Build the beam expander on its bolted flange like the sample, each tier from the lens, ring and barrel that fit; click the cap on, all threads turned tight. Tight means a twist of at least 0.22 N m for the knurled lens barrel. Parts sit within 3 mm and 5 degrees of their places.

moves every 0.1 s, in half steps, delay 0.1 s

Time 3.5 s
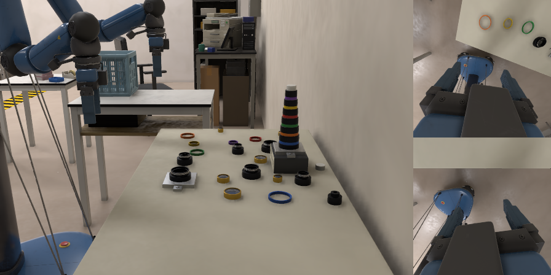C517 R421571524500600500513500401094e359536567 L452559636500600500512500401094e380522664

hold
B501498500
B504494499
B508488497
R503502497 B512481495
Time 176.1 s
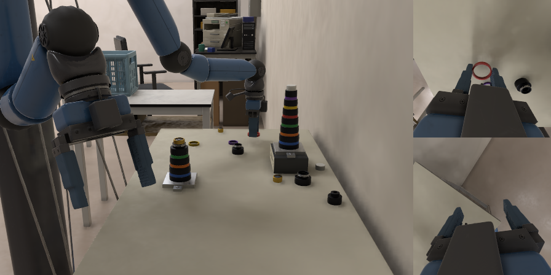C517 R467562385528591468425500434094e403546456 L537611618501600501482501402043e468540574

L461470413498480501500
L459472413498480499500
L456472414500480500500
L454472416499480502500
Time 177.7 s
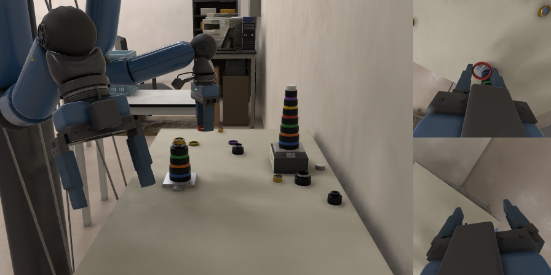C517 R467562385528591469425500434094e403546456 L492585547501600501543500410043e414542562

L439490434498482501500
L446500445498486501500
L463512461499492502500
L479518476499496502500
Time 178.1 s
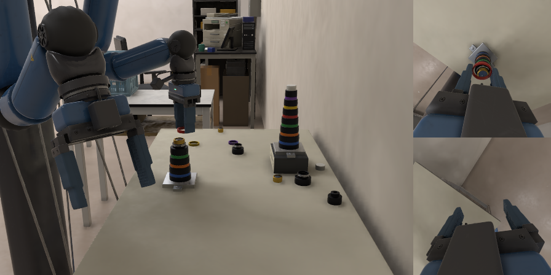C517 R466562385528591469425500434094e403546456 L479584534501600500553500415043e411540573

L491514487
hold
hold
hold
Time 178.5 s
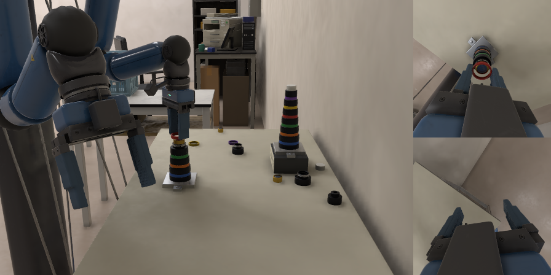C517 R467562385528591469425500434094e403546456 L477586532500600500554500416043e411540574

hold
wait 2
L498516499
L498532499
L498528499
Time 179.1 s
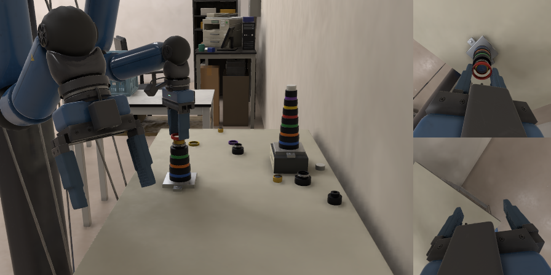C517 R467562385528591469425500434094e403546456 L477589531500600500554500416043e411540575

L500518500
L500512500
L500508500
hold
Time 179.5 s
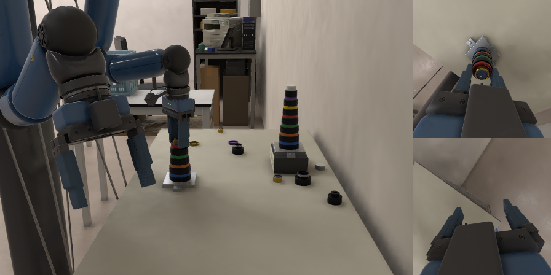C517 R467562385528591469425500434094e403546456 L477593531500600500554500416043e411540575

hold
L500500500500500500510
L500500500500500500509
hold
hold
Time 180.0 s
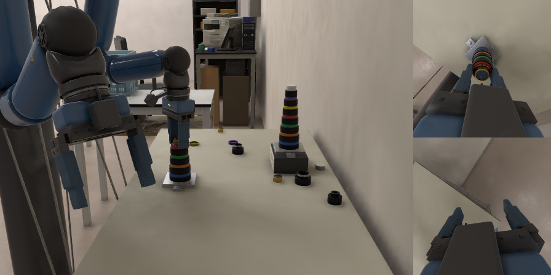C517 R467562385528591469425500434094e403546456 L477593531500600500554500416052e411540575

hold
hold
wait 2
L500482500500494500507
L504466501500486500500
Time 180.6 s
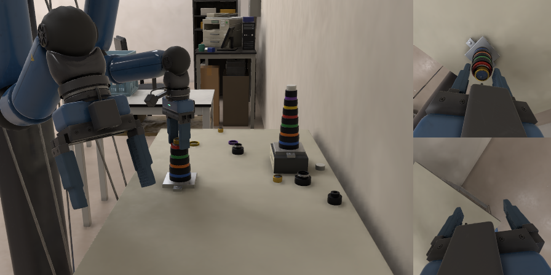C517 R467562385528591469425500434094e403546456 L477591531500600500556500417052e411540575

L529462499500480500500
L559468497500476500500
L583480497500472500500
L600496497500472500500
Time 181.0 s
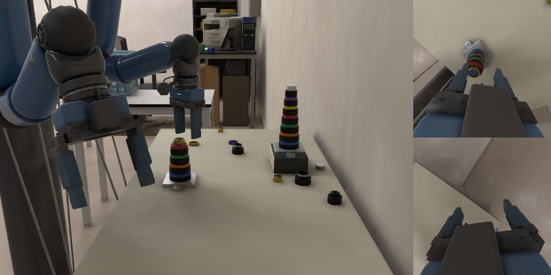C517 R466562385528591469425500434094e403546456 L489585531500600500570500428059e419544566

L606506497500472500500
L606514497500472500500
L602522496502474499500
L600528495502474499500
